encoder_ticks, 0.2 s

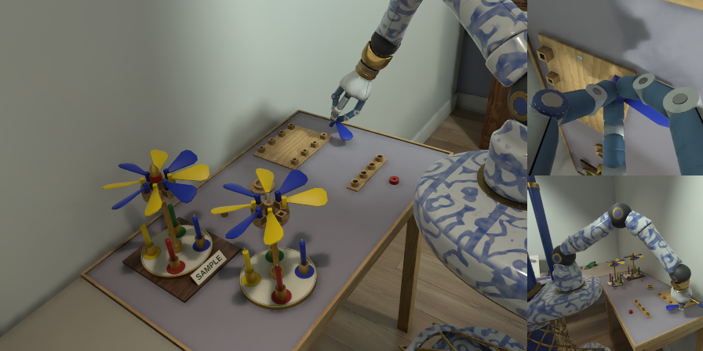R joints 24 57 -6 87 59 38 120, 625 -164 61, 40 31 -86, -90 30 -31, 2, tips 0 -6 145, 10 4 146, -9 4 146. Torso joints 561. Base. Camera -152 776 761, 62 -52 -59, -69 -71 -10
2317,2695,1983,3033,2719,2482,3413,2,0,-6,145,10,4,146,-9,4,146,561,0,0,2048

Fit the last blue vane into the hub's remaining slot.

2306,2629,2010,3130,2719,2432,3319,0,0,-1,143,-1,0,141,1,-1,141,561,0,0,2048
